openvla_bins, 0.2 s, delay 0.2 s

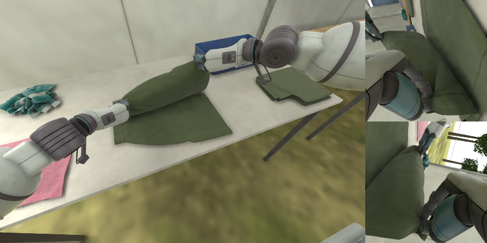R 84 -238 574, -32 -40 86, -94 28 -21, 0, tips 21 51 152, 29 69 154, 6 67 153. L -264 -59 591, -33 -40 86, -93 28 -23, 0, tips 21 -53 151, 31 -70 155, 7 -62 152. Base. Head -20 52. Camera 536, 0 -62 -78

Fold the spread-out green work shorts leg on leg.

133 144 128 128 128 128 0 128 128 128 128 128 128 128 128 128 130 134 128 128 128 128 0 128 128 128 128 128 128 128 128 128 128 128 128 128 128
